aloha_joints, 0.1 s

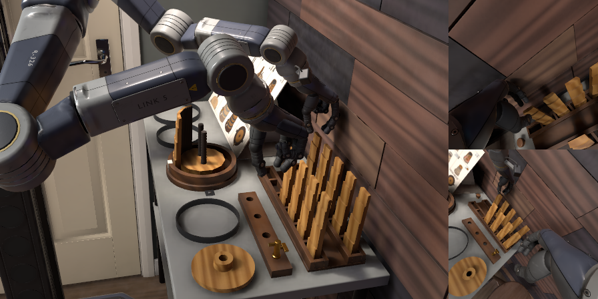R joints 102 57 -85 110 71 -69 -18, 398 -371 274, 0 0 -100, 94 34 0, 26, tips 15 26 124, 24 67 125, 6 67 125, -10 40 66, -21 39 59. L joints -17 51 -39 48 2 -66 50, 620 -79 180, 0 -1 -100, -100 1 0, 24, tips 15 -27 124, 24 -66 125, 7 -66 125, -10 -40 66, -21 -39 59. Torso joints 789. Base. Camera 149 -1027 703, 21 84 -50, 97 -23 3
[-0.292, 0.889, -0.675, 0.843, 0.036, -1.143, 0.866, 0.25, 0.015, -0.027, 0.124, 0.024, -0.066, 0.125, 0.007, -0.066, 0.125, -0.010, -0.040, 0.066, -0.021, -0.039, 0.059, 1.788, 0.993, -1.485, 1.923, 1.235, -1.211, -0.316, 0.27, 0.015, 0.026, 0.124, 0.024, 0.067, 0.125, 0.006, 0.067, 0.125, -0.010, 0.040, 0.066, -0.021, 0.039, 0.059, 0.789, 0.000, 0.000, 0.000]

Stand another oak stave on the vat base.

[-0.299, 0.883, -0.675, 0.815, 0.027, -1.118, 0.880, 0.25, 0.015, -0.027, 0.124, 0.024, -0.066, 0.125, 0.007, -0.066, 0.125, -0.010, -0.041, 0.066, -0.022, -0.039, 0.060, 1.788, 0.993, -1.485, 1.923, 1.234, -1.211, -0.315, 0.27, 0.015, 0.027, 0.124, 0.024, 0.067, 0.125, 0.006, 0.067, 0.125, -0.010, 0.040, 0.066, -0.021, 0.039, 0.060, 0.789, 0.000, 0.000, 0.000]
